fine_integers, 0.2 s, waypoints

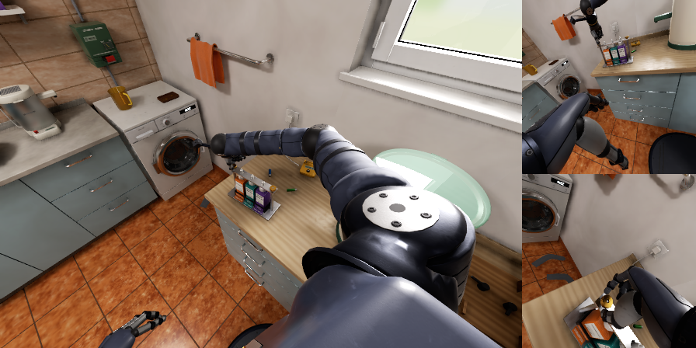R 632 -394 174, 0 0 -100, 55 -83 0, 16, tips 9 24 124, 20 67 125, 7 45 69, -10 42 62, -22 41 56. L 304 120 145, -18 -29 -94, -66 74 -10, 96, tips 15 12 123, 21 -106 124, 4 -106 125, -13 -107 122, -28 -104 102. Base. Head -44 47. Camera 107 -55 777, 49 -47 -73, -69 -72 0
63206,-39444,17425,-30034,-9077,-31,1619,939,2447,12432,2033,6655,12546,685,4478,6911,-1013,4219,6181,-2190,4080,5615,30367,11992,14515,9972,-26756,3064,9600,1505,1200,12308,2110,-10565,12424,398,-10619,12530,-1255,-10691,12154,-2814,-10437,10222,0,0,0,-7664,8212

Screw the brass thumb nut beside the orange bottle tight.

63218,-39447,17397,-30106,-9097,-97,589,-361,3247,12432,3133,5955,12546,685,4472,6824,-1016,4219,6198,-2119,4087,5531,30322,12079,14542,9971,-26759,3056,9600,1502,1198,12309,2112,-10565,12424,398,-10619,12530,-1257,-10691,12154,-2815,-10436,10223,2,0,-1,-7604,8207
